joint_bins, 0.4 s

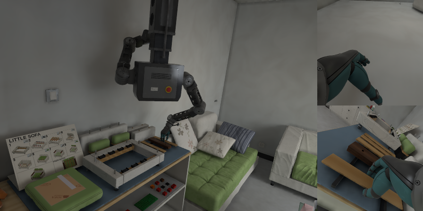R joints 10 42 -50 81 81 -68 -110, 293 -227 41, -1 0 -100, -56 83 1, 42, tips 15 18 124, 24 75 125, 6 75 125, -10 42 59. L joints 133 -8 -84 68 57 -89 19, 530 -138 911, 67 51 -54, -71 65 -27, 96, tips 15 12 123, 21 -106 124, 4 -106 125, -13 -107 122. Torso joints 584. Base. Camera -1442 463 864, 92 -31 -25, -30 -95 9

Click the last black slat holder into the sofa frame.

127 136 130 144 129 125 137 111 128 129 128 128 129 128 128 128 128 128 127 132 128 128 128 128 128 128 128 255 128 128 128 128 128 128 128 128 128 128 128 128 128 128 128 128
